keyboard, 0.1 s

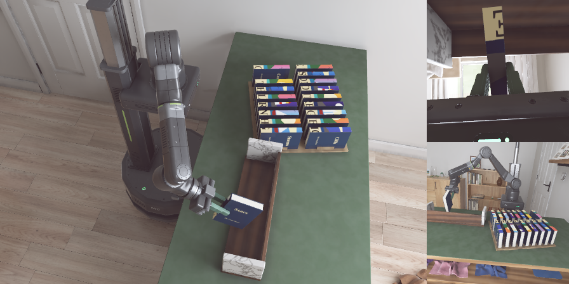R 39 1116 578, 79 60 -15, 17 3 99, 24. Base. Camera 1281, 0 80 60, 100 0 0

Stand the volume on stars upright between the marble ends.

> a5 f9 s21 e1 l4 x23
